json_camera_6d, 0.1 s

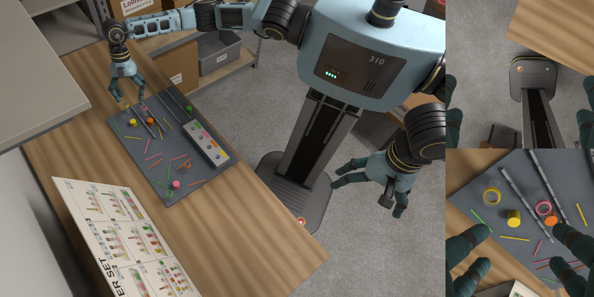R -326 -187 1090, 2 77 64, 99 -8 6, 57, tips 19 -35 131, 19 38 132, -19 38 132, -19 -38 132. L 308 91 658, -4 53 85, -88 -42 22, 112, tips 19 66 131, 19 -66 131, -19 -66 131, -19 66 131. Base. Camera 965, 4 -53 -85
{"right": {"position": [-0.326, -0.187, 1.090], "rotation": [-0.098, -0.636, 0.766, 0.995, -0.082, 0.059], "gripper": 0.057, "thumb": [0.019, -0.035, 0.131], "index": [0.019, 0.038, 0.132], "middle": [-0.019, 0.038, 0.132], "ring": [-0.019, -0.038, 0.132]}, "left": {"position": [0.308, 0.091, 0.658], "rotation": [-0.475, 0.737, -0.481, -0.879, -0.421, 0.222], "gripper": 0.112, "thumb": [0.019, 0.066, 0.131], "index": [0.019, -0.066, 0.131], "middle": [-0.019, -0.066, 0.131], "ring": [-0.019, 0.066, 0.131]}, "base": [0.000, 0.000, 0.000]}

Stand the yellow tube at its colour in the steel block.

{"right": {"position": [-0.361, -0.177, 1.109], "rotation": [-0.138, -0.618, 0.774, 0.990, -0.089, 0.105], "gripper": 0.040, "thumb": [0.019, -0.028, 0.131], "index": [0.019, 0.029, 0.132], "middle": [-0.019, 0.029, 0.132], "ring": [-0.019, -0.029, 0.132]}, "left": {"position": [0.308, 0.091, 0.658], "rotation": [-0.475, 0.738, -0.479, -0.879, -0.422, 0.221], "gripper": 0.112, "thumb": [0.019, 0.066, 0.131], "index": [0.019, -0.066, 0.131], "middle": [-0.019, -0.066, 0.131], "ring": [-0.019, 0.066, 0.131]}, "base": [0.000, 0.000, 0.000]}
